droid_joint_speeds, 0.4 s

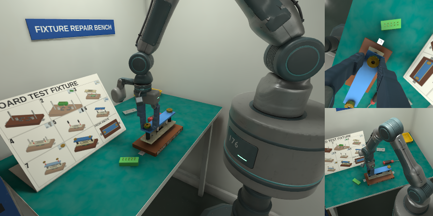R joints 27 37 118 1 24 103, 455 -213 108, 1 0 -100, 76 -65 0, 38. Torso joints 258. Base. Camera 589 408 483, -29 -85 -43, -95 32 0

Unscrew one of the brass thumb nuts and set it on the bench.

[0.03, -0.03, 0.07, 0.01, -0.04, 1.84, 0.58, 0.000, 0.000, 0.000, 0.000]
